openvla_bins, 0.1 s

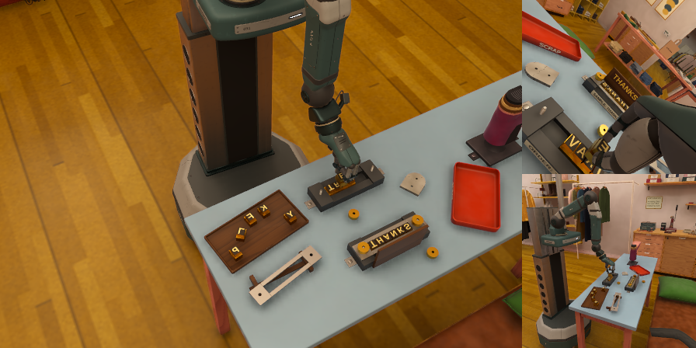R 207 0 1354, 0 60 80, 54 67 -50, 7, tips 15 31 125, 15 64 125, 7 44 67. Camera 1894, -1 -59 -80

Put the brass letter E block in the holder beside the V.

138 124 132 128 124 123 0 128 128 128 128 128 128 128 128 128
